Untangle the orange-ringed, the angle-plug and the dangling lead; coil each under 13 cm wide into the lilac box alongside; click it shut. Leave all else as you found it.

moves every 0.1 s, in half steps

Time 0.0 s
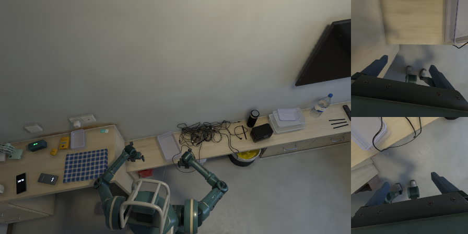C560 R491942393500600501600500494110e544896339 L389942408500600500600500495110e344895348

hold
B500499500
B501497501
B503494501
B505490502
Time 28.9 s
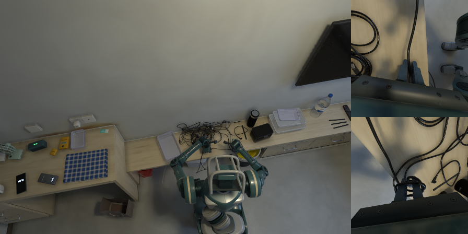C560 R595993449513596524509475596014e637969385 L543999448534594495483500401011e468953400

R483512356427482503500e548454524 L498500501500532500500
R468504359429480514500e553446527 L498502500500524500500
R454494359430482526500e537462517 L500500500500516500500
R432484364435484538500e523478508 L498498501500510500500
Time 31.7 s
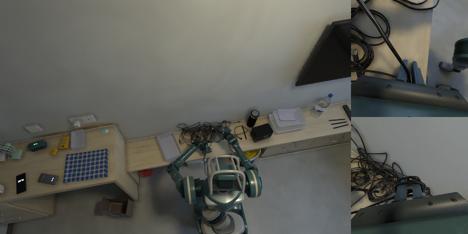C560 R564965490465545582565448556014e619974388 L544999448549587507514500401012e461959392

R627602485468530437500 L495506497495492546500
R617598450457520440500 L494506499497506528500
R606590421449514447500 L496504499500516510500
R590578392441506453500 L497502497500524502500
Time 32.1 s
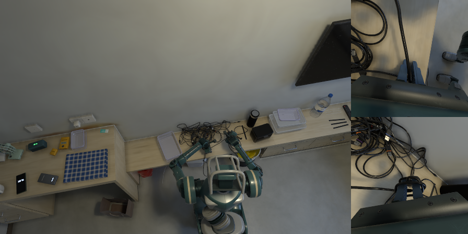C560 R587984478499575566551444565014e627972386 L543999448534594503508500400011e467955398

R574566374436500460500 L499500498500530500500
R551552358429492469500 L500498500500534500500
R529538353427488478500 L498500501500534500500
R508524366434486490500e520488503 L498498501500530500500
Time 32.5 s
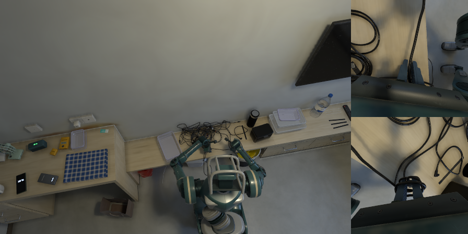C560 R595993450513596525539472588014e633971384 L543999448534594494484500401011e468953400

R494514389445486499500e552458523 L500500500500524498500
R488508398448486504500e568438533 L500500500500522498500
R474502385443484513500e557444528 L500500500500518500500
R456496368437482524500e539460516 L500498500500512500500
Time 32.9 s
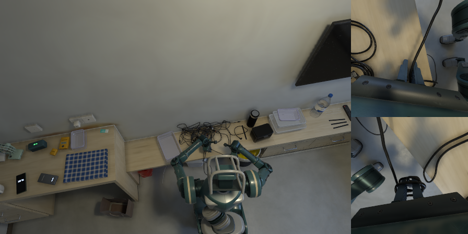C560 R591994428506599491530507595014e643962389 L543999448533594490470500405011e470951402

R434486365436482536500e526470510 L500500500500510500500
R418476371438484545500e522472511 L498500501500510500500
R400464385446488555500e514478512 L498500501500510500500
R387450399452492562500e496504499 L495500503502508500500
